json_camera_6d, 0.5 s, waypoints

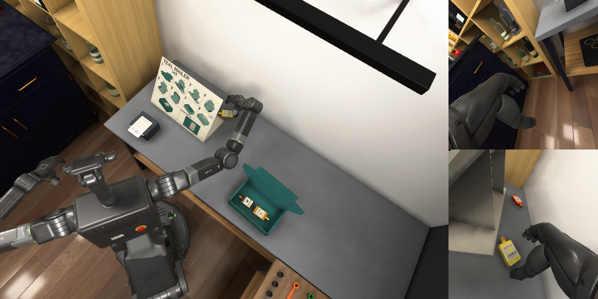R 43 -236 1523, -22 35 91, -51 -84 20, 82, tips 15 -2 124, 21 95 126, 4 95 125, -12 96 122, -28 97 106. L -850 107 1352, -7 30 95, -6 95 -30, 73, tips 15 -3 125, 21 -91 126, 4 -91 126, -12 -91 121, -28 -92 108. Base. Camera 1374, 8 -40 -91
{"right": {"position": [0.043, -0.236, 1.523], "rotation": [-0.833, 0.417, -0.364, -0.506, -0.839, 0.198], "gripper": 0.082, "thumb": [0.015, -0.002, 0.124], "index": [0.021, 0.095, 0.126], "middle": [0.004, 0.095, 0.125], "ring": [-0.012, 0.096, 0.122], "little": [-0.028, 0.097, 0.106]}, "left": {"position": [-0.850, 0.107, 1.352], "rotation": [0.995, 0.082, 0.051, -0.063, 0.952, -0.300], "gripper": 0.073, "thumb": [0.015, -0.003, 0.125], "index": [0.021, -0.091, 0.126], "middle": [0.004, -0.091, 0.126], "ring": [-0.012, -0.091, 0.121], "little": [-0.028, -0.092, 0.108]}, "base": [0.000, 0.000, 0.000]}

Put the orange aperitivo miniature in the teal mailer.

{"right": {"position": [0.019, -0.231, 1.551], "rotation": [-0.875, 0.132, -0.466, -0.294, -0.909, 0.295], "gripper": 0.082, "thumb": [0.015, -0.002, 0.125], "index": [0.021, 0.096, 0.125], "middle": [0.004, 0.096, 0.125], "ring": [-0.012, 0.096, 0.122], "little": [-0.028, 0.097, 0.106]}, "left": {"position": [-0.850, 0.107, 1.352], "rotation": [0.995, 0.081, 0.050, -0.062, 0.952, -0.299], "gripper": 0.073, "thumb": [0.015, -0.002, 0.125], "index": [0.021, -0.091, 0.126], "middle": [0.004, -0.091, 0.126], "ring": [-0.012, -0.091, 0.121], "little": [-0.028, -0.092, 0.108]}, "base": [0.000, 0.000, 0.000]}
